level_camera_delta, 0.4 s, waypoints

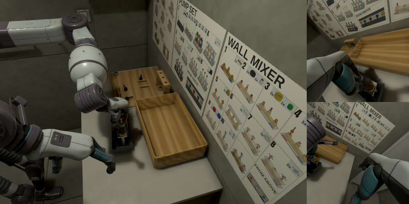R -183 501 264, 0 100 0, 99 0 11, 119, tips 21 -14 152, 30 130 154, 6 130 154. L -133 674 573, -1 100 -2, -45 -2 -89, 15, tips 21 -35 153, 23 -85 155, 8 -55 93. Camera 1711, 2 69 72, 100 -2 0

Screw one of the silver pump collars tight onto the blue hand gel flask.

R499500500500500500500t500500500i500500500m500500500 L501499502501585499485t501490498i502513497m500500493
